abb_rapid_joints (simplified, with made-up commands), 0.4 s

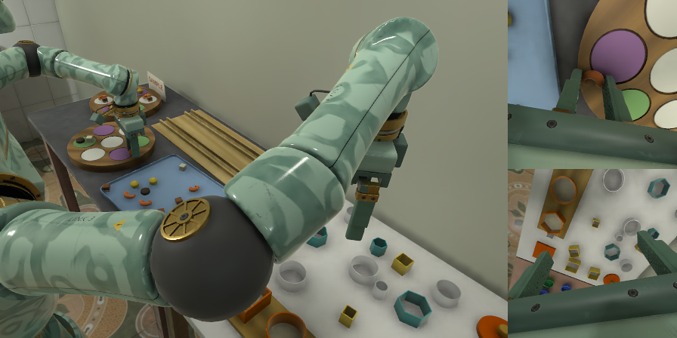R joints 155 62 -125 79 -120 134 -167, 497 -471 295, -1 0 -100, 77 64 0, 110. L joints 97 49 -89 116 118 -107 93, 468 207 43, -1 0 -100, 13 99 0, 28. Torso joints 216. Base. Camera 117 -653 634, 56 58 -59, 74 -67 5
T_ROB_R: MoveAbsJ [155.3,61.6,-125.3,79.0,-120.0,134.4,-167.1], v10, fine, tool0;
T_ROB_R: g_MoveTo 110.0;
T_ROB_L: MoveAbsJ [96.7,49.4,-89.3,116.0,118.0,-106.8,93.3], v10, fine, tool0;
T_ROB_L: g_MoveTo 28.2;
Set_torso [216.4];
Set_base [0.0,0.0,0.0];

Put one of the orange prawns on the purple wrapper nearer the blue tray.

T_ROB_L: MoveAbsJ [96.2,50.5,-88.9,117.5,117.1,-106.7,91.1], v20, fine, tool0;
T_ROB_L: g_MoveTo 28.0;
Set_base [0.0,-0.1,0.0];
